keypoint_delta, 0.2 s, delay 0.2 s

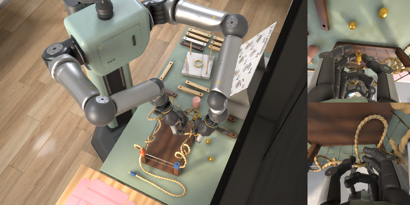R 54 1333 679, 45 87 -19, 36 1 93, 15, tips 0 -16 145, 23 20 147, 0 16 146, -23 -21 97. L 121 1344 654, -27 96 9, -36 -1 -93, 11, tips 0 15 144, 23 -25 146, 0 -14 148, -23 22 97. Base. Camera 1442, -5 85 52, 100 6 0

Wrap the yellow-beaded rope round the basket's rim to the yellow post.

R455430498486507500491506508t500500500i500500500m500500500r500500501 L496444506545509496537509475t500493497i500500500m500509497r500500501 B500500500
